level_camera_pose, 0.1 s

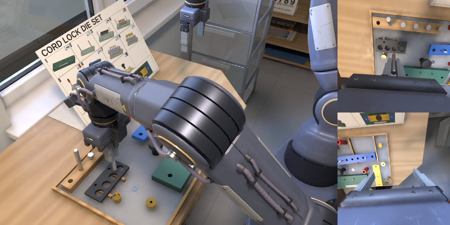R 80 529 941, 0 100 0, 47 0 88, 110. L -141 611 523, 0 100 0, 48 0 88, 11. Base. Camera 740, 0 67 74, 100 0 0
R520632485500600500547500588110 L465653381500600500548500588011 B500500500

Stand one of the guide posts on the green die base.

L482653382500600500548500588000
